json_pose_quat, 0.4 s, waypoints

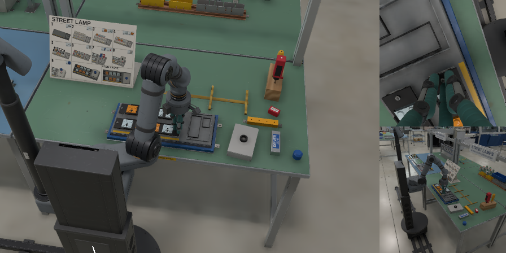R 383 -228 67, -1 -1 -100, -94 -33 1, 12. Base. Camera -779 -404 1453, 65 7 -76, 15 -99 3
{"arm": {"position": [0.383, -0.228, 0.067], "rotation": [0.006, 0.815, -0.580, -0.002], "gripper": 0.012}, "base": [0.000, 0.000, 0.000]}

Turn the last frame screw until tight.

{"arm": {"position": [0.384, -0.228, 0.068], "rotation": [0.004, 0.815, -0.580, 0.002], "gripper": 0.000}}
